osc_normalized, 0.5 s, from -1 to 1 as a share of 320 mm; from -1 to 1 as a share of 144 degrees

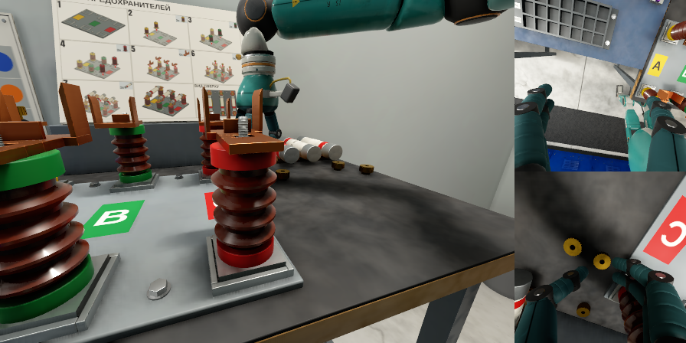R 526 -225 51, 1 -1 -100, -34 94 -1, 33, tips 0 -25 145, 12 24 146, -12 24 147. L 478 406 298, -1 0 -100, 0 -100 0, 126, tips 0 75 145, 12 -74 147, -12 -74 147. Base. Camera 180 -43 142, 85 -44 -29, -46 -89 0

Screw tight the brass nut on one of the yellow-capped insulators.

[-0.012, 0.004, -0.076, 0.000, 0.000, 0.000, 0.63, 0.000, 0.014, 0.000, 0.000, -0.011, 0.000, 0.000, -0.014, 0.000, 0.089, -0.167, -0.055, 0.000, 0.000, 0.000, -0.68, 0.000, -0.044, 0.000, 0.000, 0.049, 0.000, 0.000, 0.049, 0.000, 0.000, 0.000, 0.000]
